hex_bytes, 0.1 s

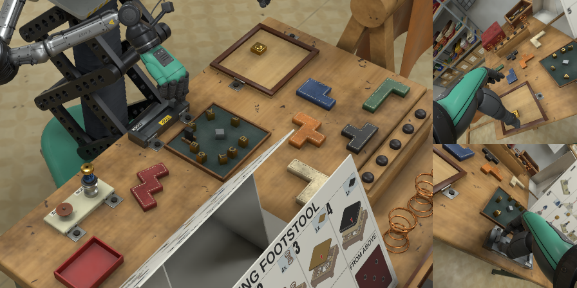R -77 1127 1243, 1 100 -3, 78 -3 -63, 4, tips 15 33 124, 16 60 125, 6 45 63, -10 42 56, -22 42 51. L 77 935 1390, 0 100 0, -83 0 56, 96, tips 15 12 123, 21 -106 124, 4 -106 125, -13 -107 122, -28 -104 102. Camera 1175, 1 72 70, 100 -2 0

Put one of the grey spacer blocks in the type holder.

8037FD806800800800FFF800800800800800800800800800800800800800800800800800800800800800000800800800800800800800800800800800800800800800
